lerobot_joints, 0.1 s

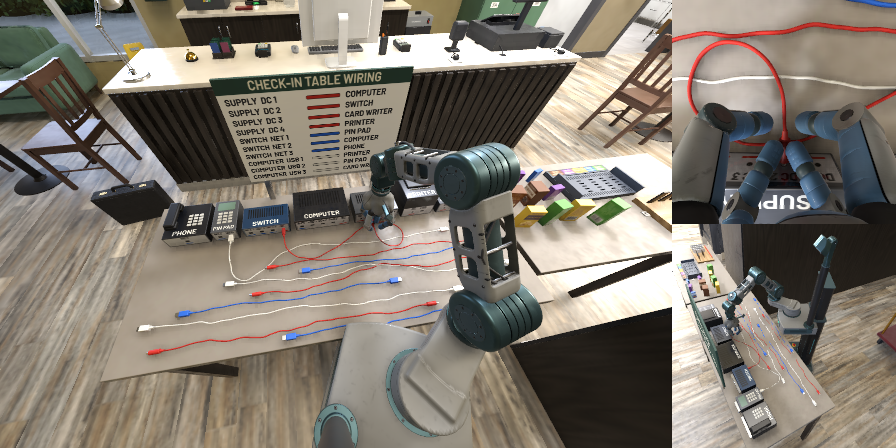R joints 27 -65 36 94 -1 53 -32, 532 183 44, -5 -2 -100, 32 95 -4, 25, tips 0 -28 157, 29 0 157, 0 16 158, -14 0 158. Torso joints 578. Base. Head 16 54. Camera 11 183 721, 57 16 -81, 28 -96 0
{"j1.pos": 26.8, "j2.pos": -64.7, "j3.pos": 36.0, "j4.pos": 93.7, "j5.pos": -1.1, "j6.pos": 53.2, "j7.pos": -32.2, "grip.pos": 16, "thumb_x.pos": 0.0, "thumb_y.pos": -28.1, "thumb_z.pos": 157.5, "index_x.pos": 28.7, "index_y.pos": 0.0, "index_z.pos": 157.4, "middle_x.pos": 0.0, "middle_y.pos": 15.9, "middle_z.pos": 158.0, "ring_x.pos": -14.2, "ring_y.pos": 0.0, "ring_z.pos": 158.0, "t1.pos": 578.1, "forward.pos": 0.0, "left.pos": 0.0, "turn_left.pos": 0.0, "pan.pos": 16.0, "tilt.pos": 53.9}

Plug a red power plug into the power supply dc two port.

{"j1.pos": 27.7, "j2.pos": -65.9, "j3.pos": 34.9, "j4.pos": 95.8, "j5.pos": -1.3, "j6.pos": 52.4, "j7.pos": -31.5, "grip.pos": 15, "thumb_x.pos": 0.0, "thumb_y.pos": -26.4, "thumb_z.pos": 157.5, "index_x.pos": 24.9, "index_y.pos": 0.0, "index_z.pos": 157.4, "middle_x.pos": 0.0, "middle_y.pos": 16.3, "middle_z.pos": 157.9, "ring_x.pos": -14.6, "ring_y.pos": 0.0, "ring_z.pos": 158.0, "t1.pos": 578.1, "forward.pos": 0.0, "left.pos": 0.0, "turn_left.pos": 0.0, "pan.pos": 15.9, "tilt.pos": 53.9}
